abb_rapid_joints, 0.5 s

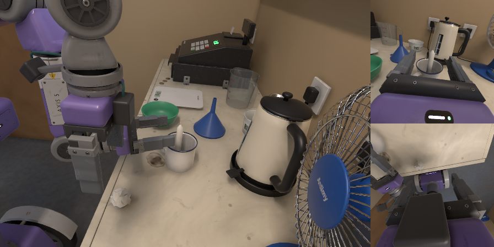R joints -17 38 -3 88 -20 61 25, 502 -86 1012, 0 0 -100, 0 -100 0, 94. L joints -23 71 -16 113 -146 94 -6, 579 118 939, 95 30 7, 30 -95 0, 80. Torso joints 231. Camera 617 -347 1261, 2 84 -54, 99 4 9
T_ROB_R: MoveAbsJ [-16.6,37.9,-2.6,87.5,-20.4,61.4,25.4], vmax, fine, tool0;
T_ROB_R: g_MoveTo 94.0;
T_ROB_L: MoveAbsJ [-23.5,70.8,-15.7,112.8,-145.5,93.7,-5.6], vmax, fine, tool0;
T_ROB_L: g_MoveTo 79.7;
Set_torso [230.5];

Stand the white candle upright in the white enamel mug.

T_ROB_R: MoveAbsJ [-16.7,38.0,-2.6,87.4,-20.4,61.4,25.5], vmax, fine, tool0;
T_ROB_L: MoveAbsJ [-32.4,65.1,-16.1,126.0,-137.9,97.7,-1.7], vmax, fine, tool0;
